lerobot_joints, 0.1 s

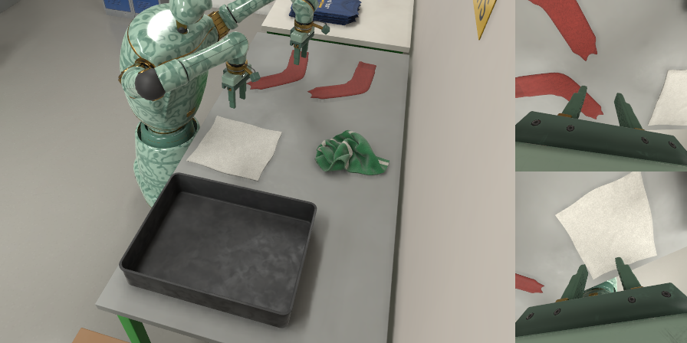R joints 146 33 -98 102 -99 118 29, 507 -130 184, 0 0 -100, 0 -100 0, 51. L joints 151 39 -111 91 -99 117 9, 565 223 187, 0 0 -100, 1 -100 0, 51. Torso joints 121. Base. Camera 1179 -1106 1063, -36 59 -72, 85 52 1
{"right_j1.pos": 145.7, "right_j2.pos": 32.7, "right_j3.pos": -97.5, "right_j4.pos": 101.7, "right_j5.pos": -98.7, "right_j6.pos": 117.7, "right_j7.pos": 28.9, "right_grip.pos": 46, "left_j1.pos": 150.7, "left_j2.pos": 39.2, "left_j3.pos": -110.7, "left_j4.pos": 91.0, "left_j5.pos": -99.3, "left_j6.pos": 117.4, "left_j7.pos": 8.7, "left_grip.pos": 46, "t1.pos": 120.6, "forward.pos": 0.0, "left.pos": 0.0, "turn_left.pos": 0.0}

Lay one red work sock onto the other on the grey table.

{"right_j1.pos": 145.8, "right_j2.pos": 32.9, "right_j3.pos": -97.5, "right_j4.pos": 101.9, "right_j5.pos": -98.7, "right_j6.pos": 117.7, "right_j7.pos": 29.0, "right_grip.pos": 46, "left_j1.pos": 150.8, "left_j2.pos": 39.2, "left_j3.pos": -110.6, "left_j4.pos": 91.2, "left_j5.pos": -99.2, "left_j6.pos": 117.5, "left_j7.pos": 8.9, "left_grip.pos": 46, "t1.pos": 120.7, "forward.pos": 1.3, "left.pos": 19.8, "turn_left.pos": 6.3}
